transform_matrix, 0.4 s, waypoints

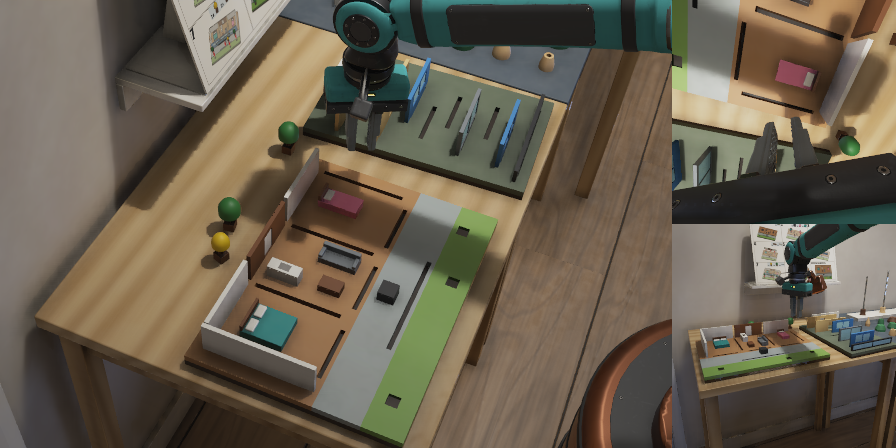R 709 -189 871, 0 1 -100, 98 19 0, 18. Camera 702 810 1830, 2 -66 -75, -99 -9 5
matrix: -0.191 0.982 0.000 0.709 0.982 0.191 0.005 -0.189 0.005 0.001 -1.000 0.871; gripper: 0.018

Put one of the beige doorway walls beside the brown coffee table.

matrix: 0.265 0.964 -0.004 0.673 0.964 -0.265 -0.001 -0.342 -0.002 -0.004 -1.000 0.851
